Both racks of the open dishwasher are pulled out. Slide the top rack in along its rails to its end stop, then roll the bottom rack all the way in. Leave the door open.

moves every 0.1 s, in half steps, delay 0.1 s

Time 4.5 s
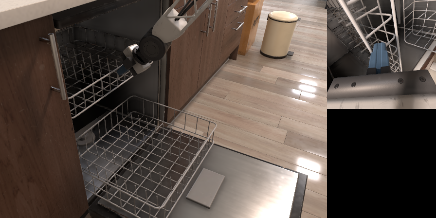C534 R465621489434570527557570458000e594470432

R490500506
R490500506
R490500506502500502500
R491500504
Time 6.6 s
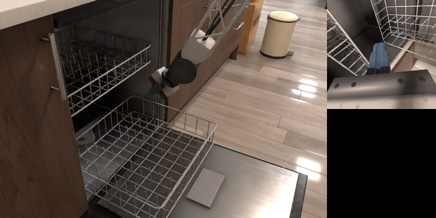C534 R494638473437574524561566456000e598466429

R586554454497498495500
R586558454495498495500
R584560453495500495500
R584562453497500495500
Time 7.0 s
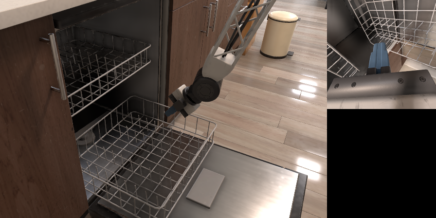C534 R513650462440577521564562455000e599467428

R582564455497498495500
R579566456497498497500
R579568458497498497500
R577572458497498495500e485542503
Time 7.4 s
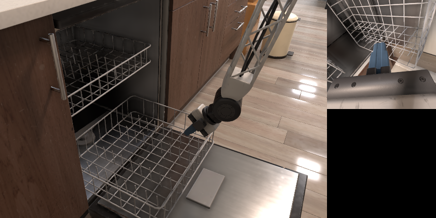C534 R531664452442579518566560454000e599473427

R572576461497500495500
R567584464497500497500
R556586469497500497500
R535584481
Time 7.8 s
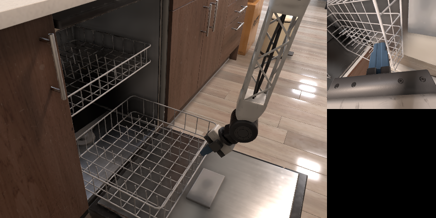C534 R546681444444581516568556453000e596484427

R507570497
R479550514500500502500
R458528523502500502500
R454510525502500502500
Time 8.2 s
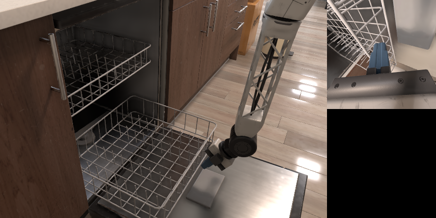C534 R545695445443581516568556453000e592498428

R458502522502500502500
R456500525
R446500529502500502500
R430500538503502505500
